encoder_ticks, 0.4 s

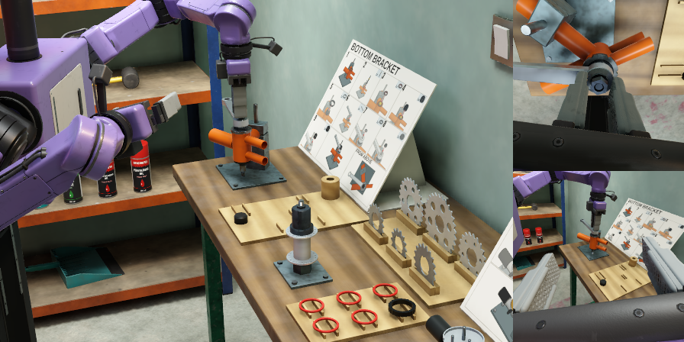R joints 145 111 61 116 9 -92 132, 363 -306 1214, 16 99 -7, 95 -13 29, 94. L joints 121 57 73 115 72 112 32, 443 213 1039, 0 0 -100, 22 -98 0, 26. Torso joints 727. Camera 697 -1582 1645, -11 92 -38, 99 11 -4
3698,3312,2747,3373,2151,1007,3546,94,3426,2694,2876,3353,2872,3317,2411,26,727

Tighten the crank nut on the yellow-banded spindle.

3698,3312,2747,3373,2151,1007,3546,94,3387,2700,2919,3351,2845,3345,3107,26,727
